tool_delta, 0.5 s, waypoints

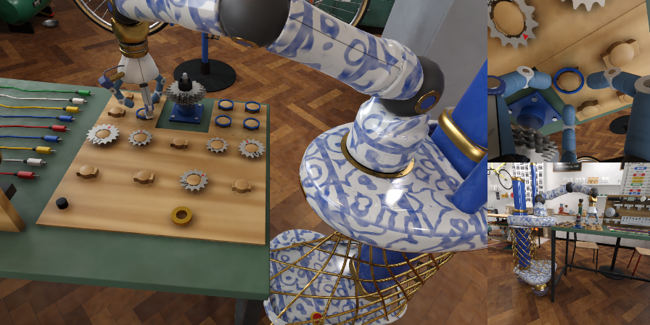R -210 507 677, 0 100 0, -45 0 89, 48, tips 0 -32 133, 28 16 133, -28 16 133. Base. Camera 1401, 5 71 70, 100 -8 0

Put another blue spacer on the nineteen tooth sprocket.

R500500517500500500501t500500500i500500500m500500500 B500500500
